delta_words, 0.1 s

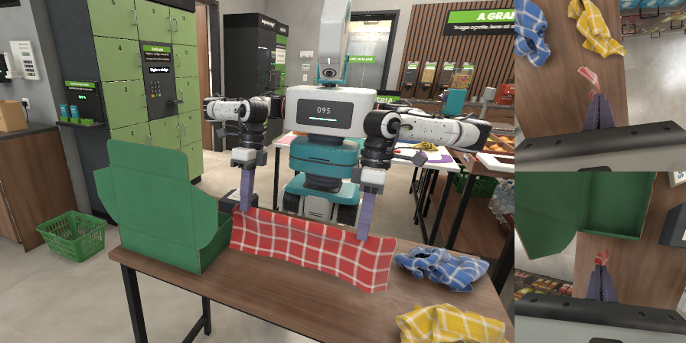R -25 372 685, -7 99 -16, 39 17 90, 3. L 258 374 561, -6 99 -15, -39 -17 -90, 2. Base. Camera 558, 1 36 93, 100 -2 0

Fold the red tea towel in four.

R left 7 down 8 near 16 tipnear 2 tipleft 1 open 2 L left 6 down 7 near 15 tipnear 2 tipleft 1 close 1 B500500500
